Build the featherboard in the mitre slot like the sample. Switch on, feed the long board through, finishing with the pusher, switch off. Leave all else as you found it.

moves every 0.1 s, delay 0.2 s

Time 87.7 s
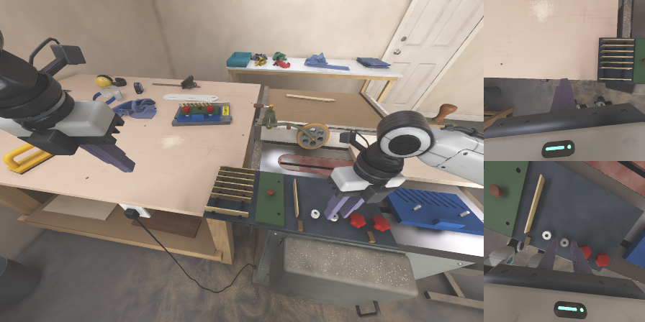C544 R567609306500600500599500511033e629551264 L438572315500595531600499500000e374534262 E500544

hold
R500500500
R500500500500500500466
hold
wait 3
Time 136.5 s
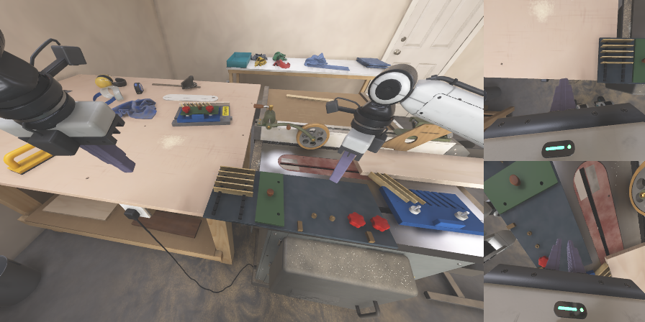C544 R570598330501600500565500576015e622544275 L438572315500595531600500500000e375534262 E500544

R438500499500487501500
R437500499500487501500e458497529
R437500499500486500500
R437499499500486500500
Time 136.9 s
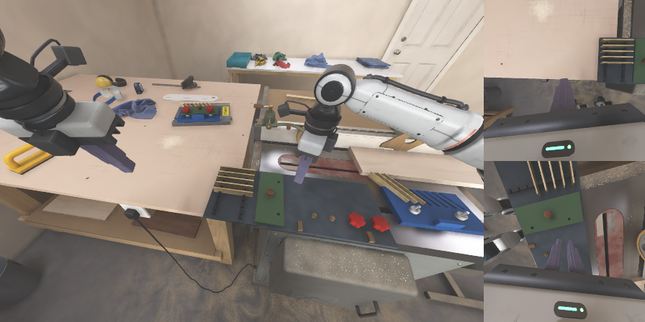C544 R542598329500600500549500587015e607545289 L438572315500595531600500501000e374534262 E500544

R437500498500487501500
R438500498501487501500
R442500499501488501500
R449501499500489501500e454495507
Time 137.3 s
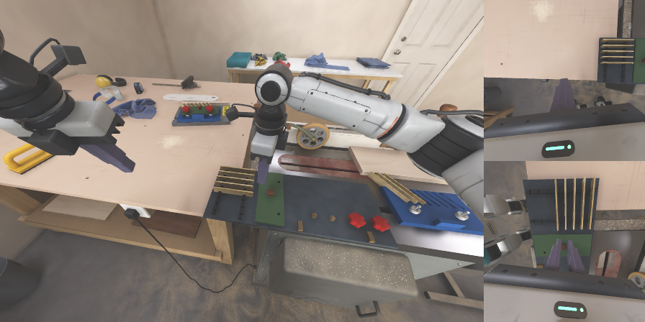C544 R514598328500600499530501595015e585544300 L438572315500595531600500501000e375534262 E500544

R467508499500493501500
R486514500501497501500
R497511500
hold
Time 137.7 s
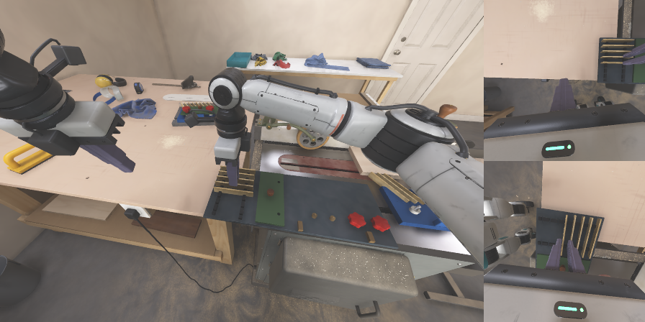C544 R496600328500600499516501599015e566543303 L438572315500595531600499501000e375534262 E500544

hold
hold
hold
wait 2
R500510499
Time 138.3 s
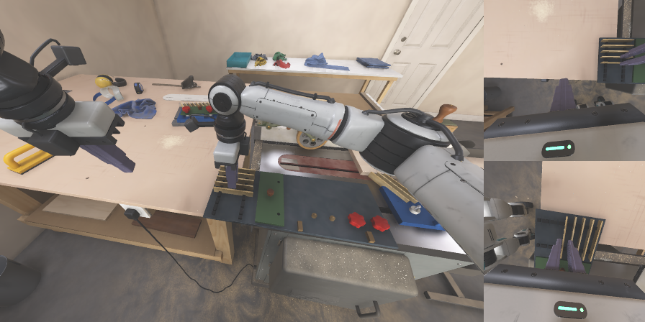C544 R495602328500600500516500599015e566544303 L438572315500595531600499500000e374534262 E500544

R499519498500500499500
R500522499
R500519500
R500511500
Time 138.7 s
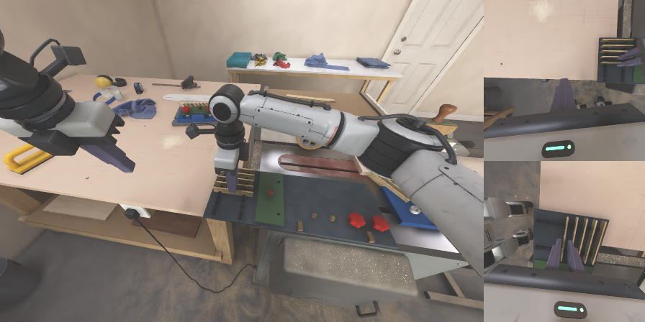C544 R495607327500600500516500599015e566546303 L438572315500595531600499500000e374534262 E500544

R500503500
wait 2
R500500500500499500485
hold
R500500500500500500500
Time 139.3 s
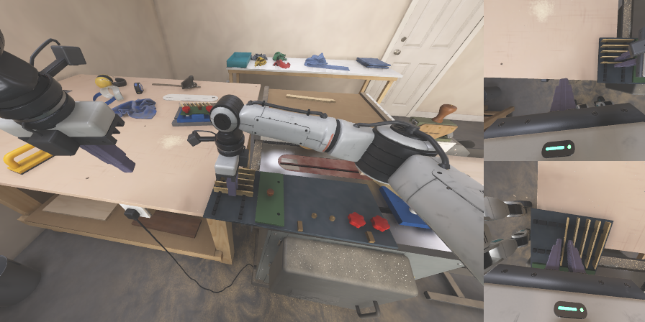C544 R495611327500600500516500599015e566549302 L438572315500595531600499500000e374534262 E500544

hold
hold
hold
R500493500
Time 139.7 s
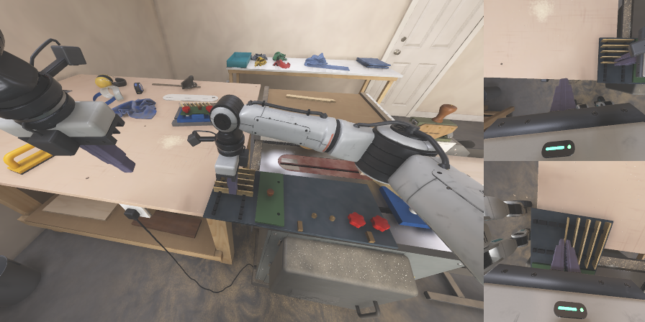C544 R495611327500600500516500599003e566549302 L438572315500595531600499500000e374534262 E500544

R501480500
R509474500500502500500
R523478500500505500500
R539487501500508500500e536494496
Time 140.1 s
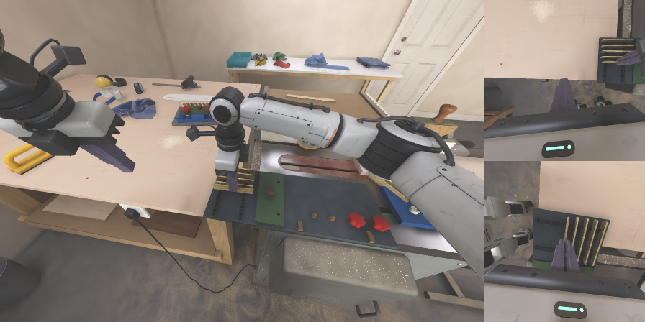C544 R496606327500600500516500599003e566547303 L438572315500595531600499500000e375534262 E500544

R553495502499511500500e549497491
R561499502499512500500
R563500501499512499500
R562500501499513499500
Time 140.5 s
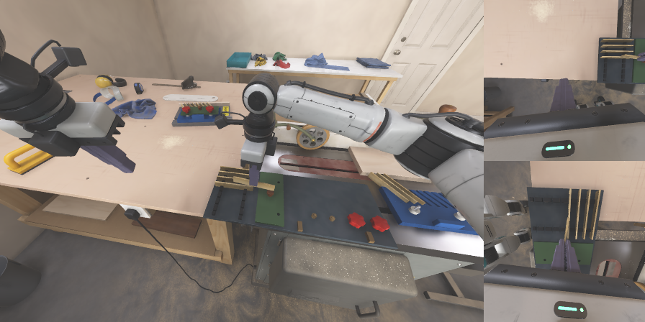C544 R511601328500600501527499596003e581545301 L438572315501595531600499500000e374534262 E500544

R562500501500513500500
R562500502500513500500
R562500502500513499500e540497471
R562500502499512499500e536495470
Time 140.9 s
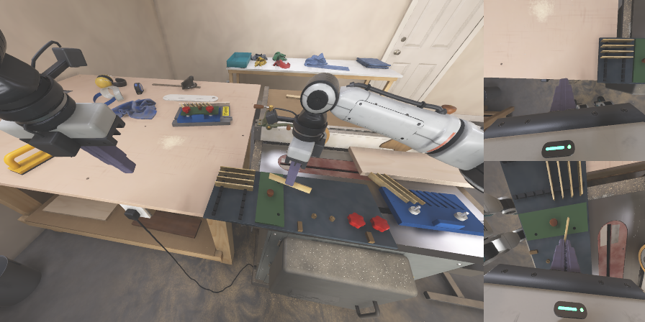C544 R542601328499600500547500588003e604546291 L438572315501595531600499500000e374534262 E500544

R562500502500512499500
R562500501500513499500
R562500501500513499500
R562499502500512500500
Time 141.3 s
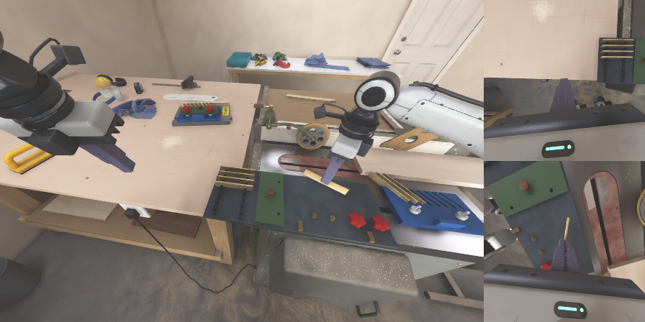C544 R566601329500600500562500579003e620545278 L438572315501595531600499500000e375534262 E500544

R563500502500512500500
R563500502500513499500
R562500502500513499500e511495480
R562500502500513499500e508494485
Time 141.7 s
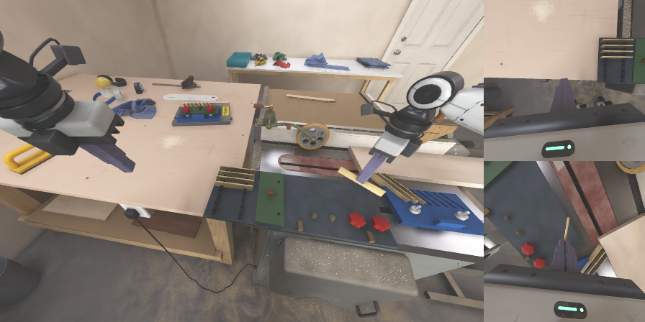C544 R597601330499600500577500564003e630544265 L438572315501595531600499500000e374534262 E500544

R562499502500513499500
R560500502500512499500
R557500502500511499500
R543504501501509499500
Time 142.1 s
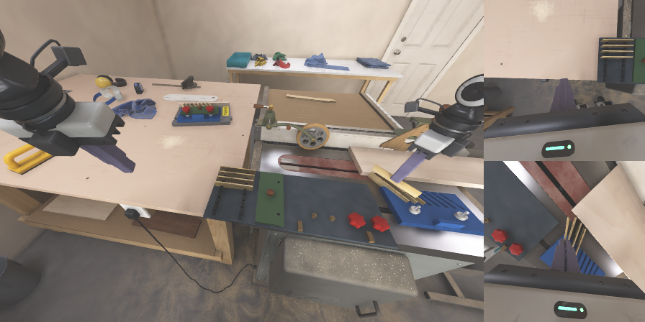C544 R625601331499600499588501547003e633543258 L438572315500595531600499500000e374534262 E500544

R523511501501505499500
R508513501
hold
hold
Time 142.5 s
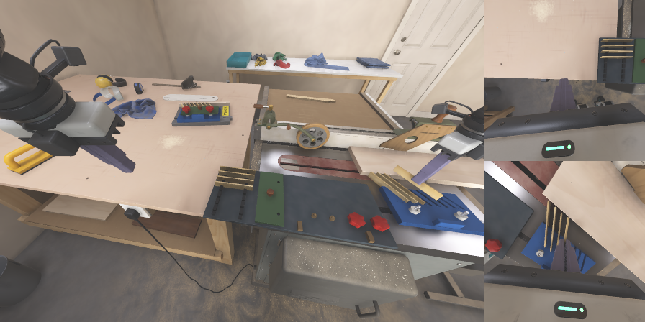C544 R640603331500600500593500537003e634544257 L438572315500595531600499500000e374534262 E500544

R500500500
R500500500
hold
hold
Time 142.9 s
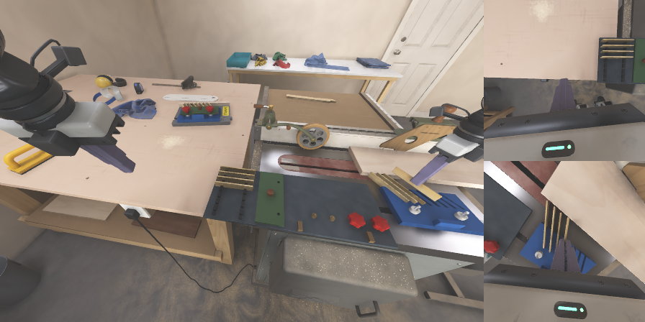C544 R640605331500600500593500538003e634544257 L438572315500595531600499500000e374534262 E500544

hold
R500502500502500501500
R500505499504500502500
R500505498505500502500
R500504499504500502500
R500505499
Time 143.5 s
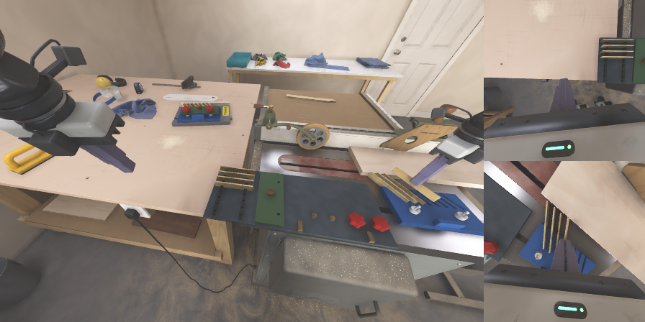C544 R640605331499600502593500538003e635544255 L438572315500595531600499500000e375534262 E500544

R500507500501500500500
R500506500
R500504499
R501502498
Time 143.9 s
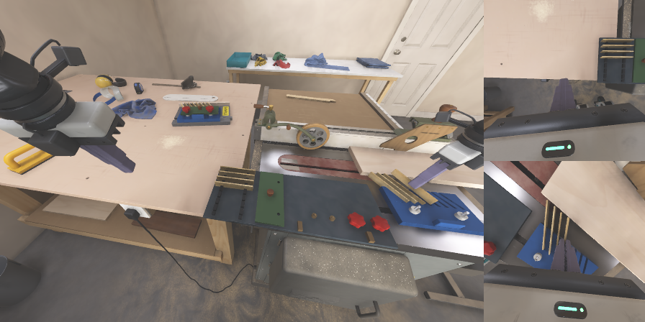C544 R640608331497600507593500538003e636545251 L438572315500595531600499500000e374534262 E500544

R501501497
R501501498499500500500
R500501499498500500500
R500504499497500499500
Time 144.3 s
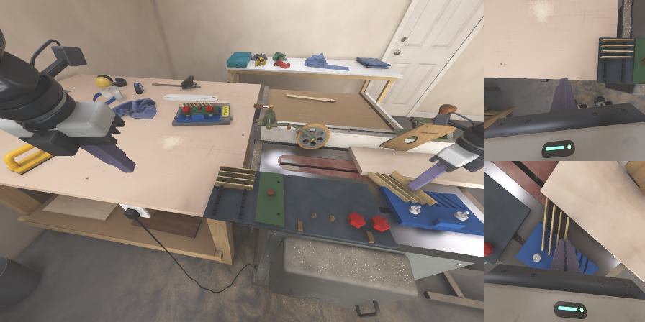C544 R640609330497600507593500538003e636545250 L438572315500595531600499500000e374534262 E500544

R500506499496500498500
R500507500495500499500
R500507500496500499500
R499505500
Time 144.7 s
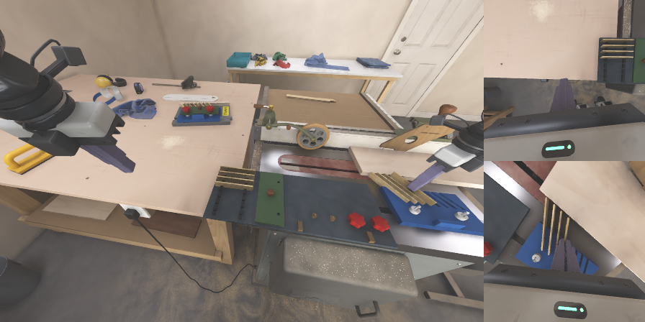C544 R641610330499600504593499538003e635545253 L438572315500595531600499500000e374534262 E500544

R500503500
hold
hold
hold
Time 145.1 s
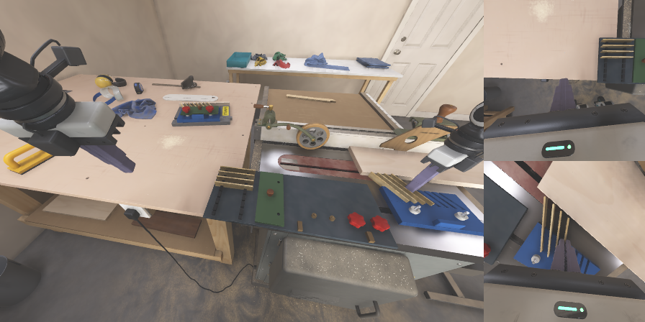C544 R641613331500600500593500538003e634546255 L438572315500595531600499500000e374534262 E500544

R500500500500500500510
R500500500500500500507
hold
hold
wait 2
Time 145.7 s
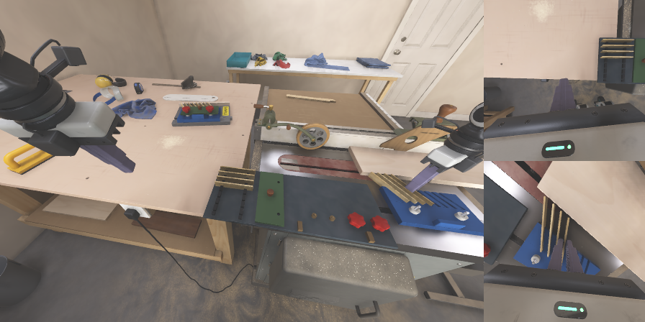C544 R641613330500600500593500538009e634546256 L438572315500595531600499500000e374534262 E500544

R500492500
R500478500
R499476500
R499488500
R500498500
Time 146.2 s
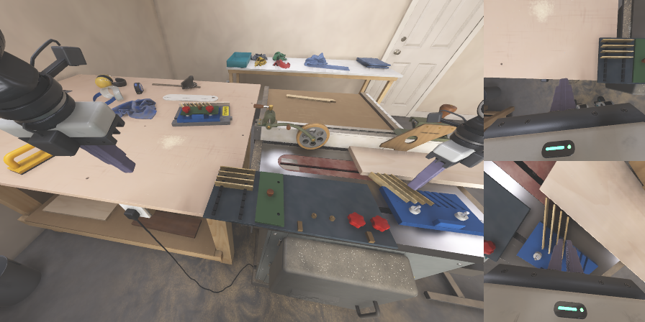C544 R641608330500600500593500538009e634545256 L438572315500595531600499500000e374534262 E500544

hold
hold
R493487501500499500506
R484476502500497500500e500490503
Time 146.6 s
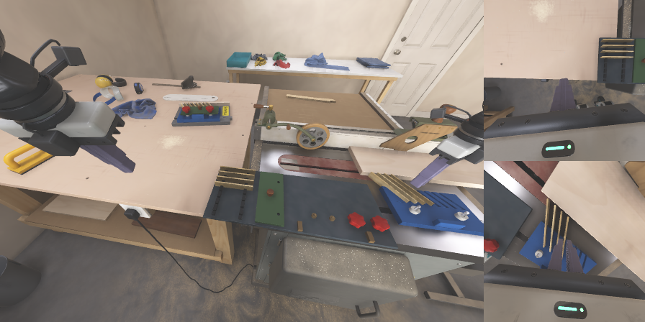C544 R640605330500600500593500538009e634545256 L438572315500595531600499500000e374534262 E500544

R466480504500493500500e498492505
R449491505499489500500
R439498506499487500500
R437500507500487500500
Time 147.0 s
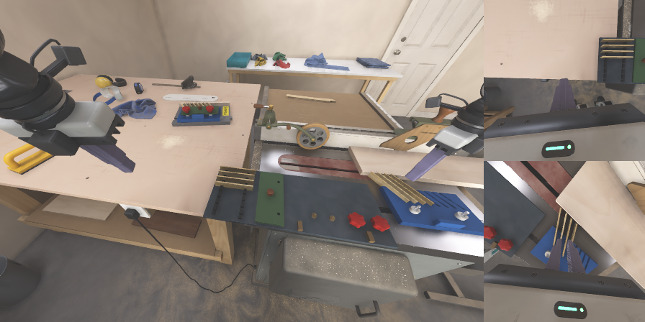C544 R630598332500600500589500545015e634542257 L438572315500595531600499500000e375534262 E500544

R436501507500487501500
R436501506500487501500
R436500506500487501500e482500528
R436500507500487500500e479499529
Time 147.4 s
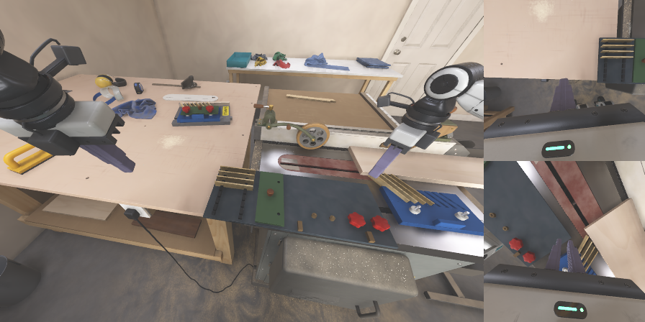C544 R602598335500600500579500562015e630543265 L438572315500595531600499500000e375534262 E500544

R436500507500487500500e474501532
R436501507499486501500e471500532
R436500507500486501500
R436499507500487501500
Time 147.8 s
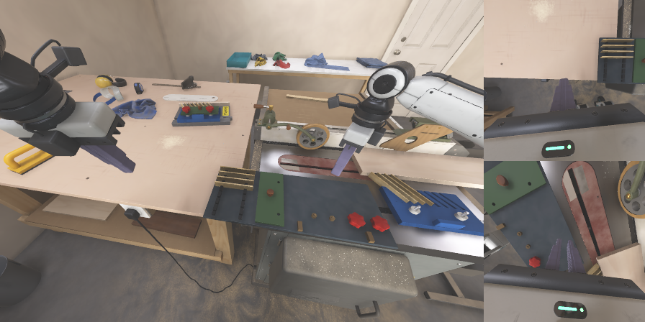C544 R577598337501600500567499574015e620544277 L438572315500595531600500500000e375534262 E500544

R436500507500487501500
R437500507500487501500
R437500507501487500500
R436500507501487500500e450495521
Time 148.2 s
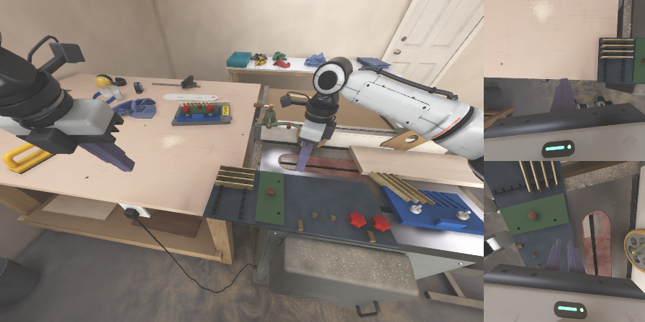C544 R545597340500600499548501588015e604543291 L438571315500595531600500501000e375534262 E500544

R436500507500487501500
R437500507500487501500
R440501507501487500500
R446502506501488500500
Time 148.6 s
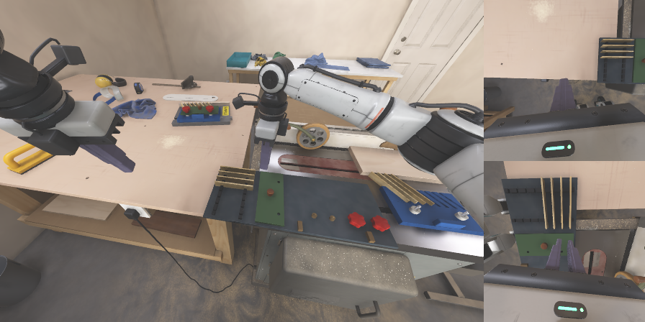C544 R517598343500600499529501596015e581542301 L438572315500595531600500500000e375534262 E500544

R466508504501493501500
R486514503501497501500
R497511502
hold
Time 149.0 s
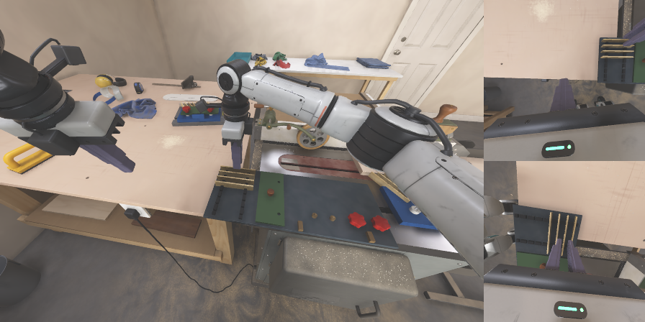C544 R498600345501600499516500599015e560542303 L438572315500595531600499500000e375534262 E500544

R500500500
hold
hold
hold
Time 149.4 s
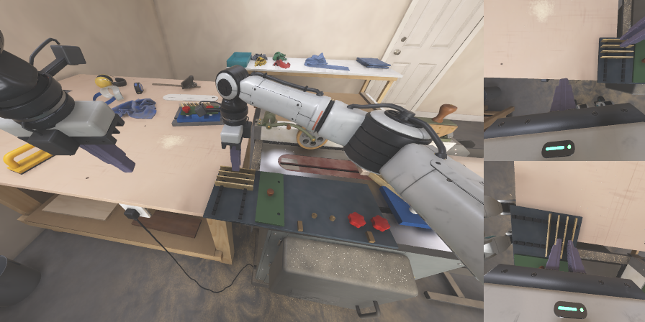C544 R498602345500600500515500599015e559543303 L438572315500595531600499500000e375534262 E500544

hold
R499509499
R498518499500501500500
R499521500e501508499
R500519500e502507499
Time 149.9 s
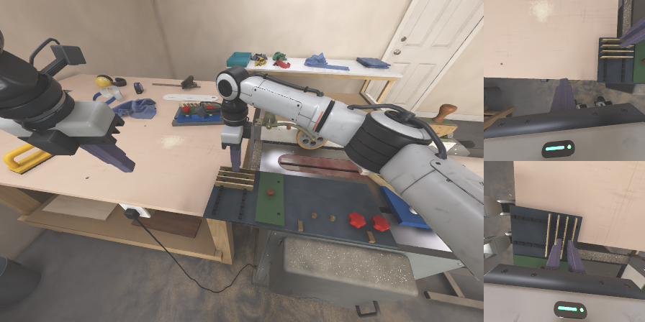C544 R498602345500600500515500599015e559544303 L438572315500595531600499500000e375534262 E500544

R500511500e502504499
hold
hold
hold
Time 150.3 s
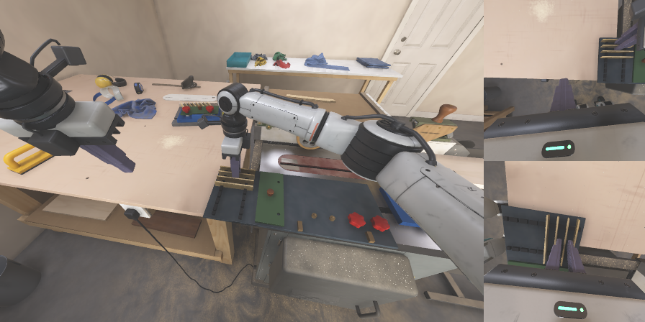C544 R497611345500600500516500599015e559547303 L438572315500595531600499500000e374534262 E500544

R501500500500500500485
hold
R500500500
hold
hold
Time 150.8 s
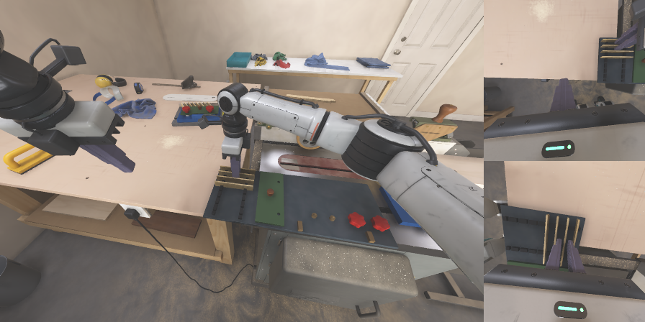C544 R497611345500600500516500599007e559547303 L438572315500595531600499500000e374534262 E500544

hold
R500493500
R501480500
R510474499500502500500
R525478497500505500500
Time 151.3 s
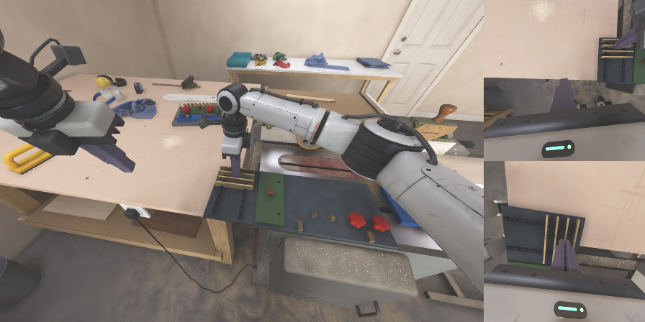C544 R497611345500600500516500599003e559547303 L438572315500595531600499500000e374534262 E500544

R541487496499508500500
R555495495499511500500
R562500493499512500500e558501489
R564501493499513500500
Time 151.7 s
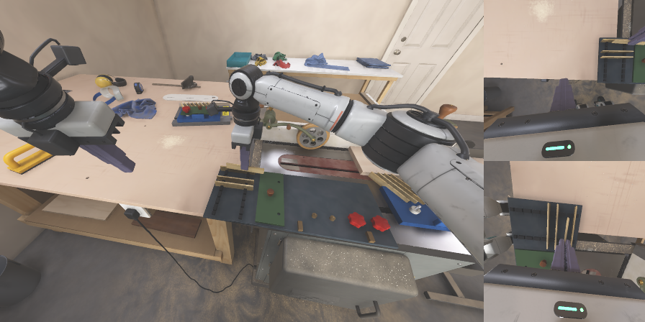C544 R508601344500600500523500597003e570543303 L438572315501595531600499500000e375534262 E500544

R563500493499513500500
R563500493499512500500
R563500493499512499500
R563500494500513499500
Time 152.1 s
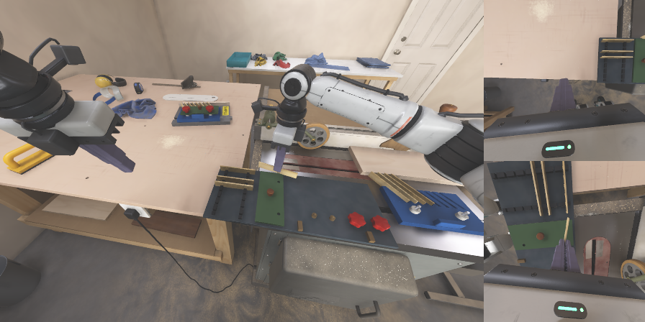C544 R535601341499600500541500591003e595544296 L438572315501595531600499500000e374534262 E500544

R563501494500513499500e539498470
R563500493499512500500e536496468
R563500493499512500500
R563501494500513499500
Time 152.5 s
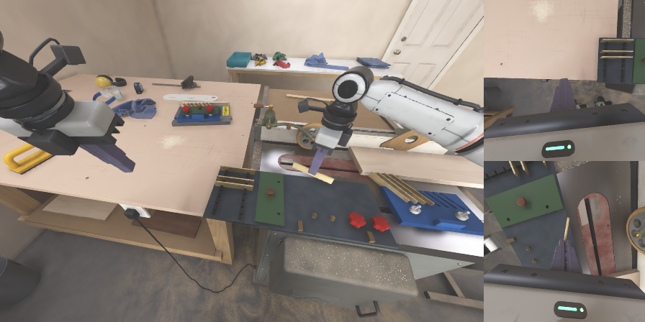C544 R563601339500600500558500581003e614545284 L438572315501595531600499500000e374534262 E500544

R564500494500513499500
R563500494500512500500
R563500494500512500500
R563500494500513499500
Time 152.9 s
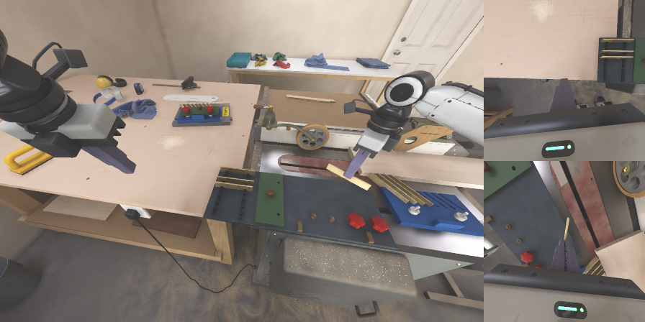C544 R591602336499600500572500569003e626545270 L438573315500595531600499500000e374534262 E500544

R563500494500513499500
R563500494500513499500
R562500494500512499500
R559500494500511499500e504494494
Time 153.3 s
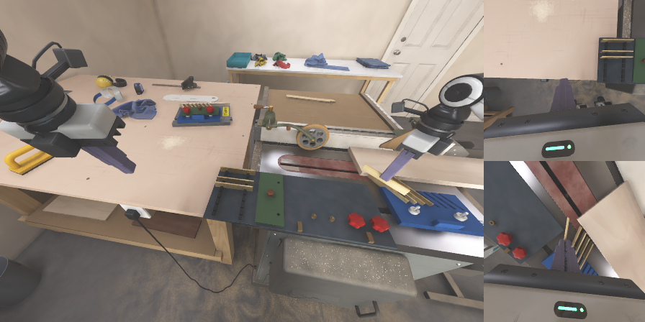C544 R615602333499600500583501556003e632545260 L438573315500595531600499500000e374534262 E500544

R545504495500509499500
R525511498500505499500
R509513500500502499500
hold
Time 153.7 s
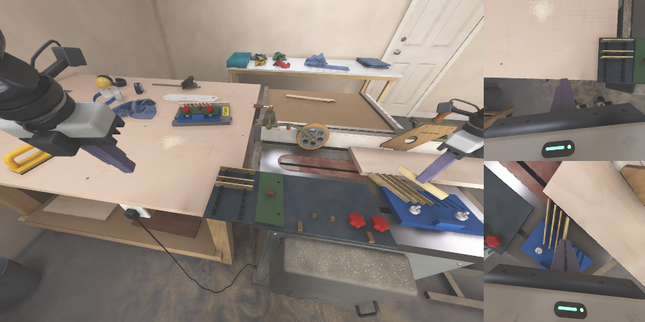C544 R643602330499600500592501539003e634543257 L438572315500595531600499500000e374534262 E500544

R500501500
hold
hold
hold
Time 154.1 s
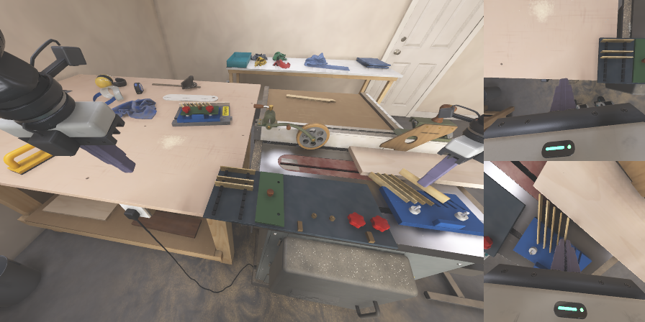C544 R646605330500600500593500537003e634544257 L438572315500595531600499500000e374534262 E500544

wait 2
R500502500502500501500
R500504500505500501500
R500504499505500502500
R500504499504500502500
R500505500503500501500
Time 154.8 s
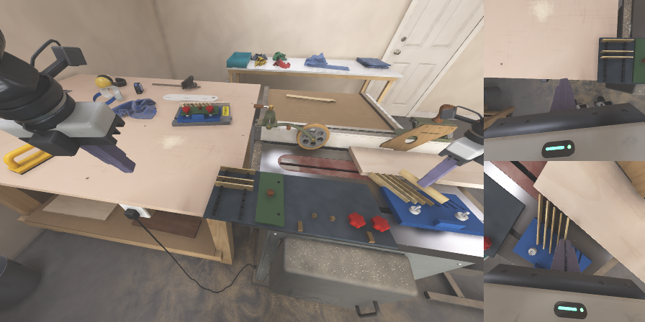C544 R646606330499600503593500537003e635544254 L438572315500595531600499500000e374534262 E500544

R500506500
R500506500
R501504499
R501502498
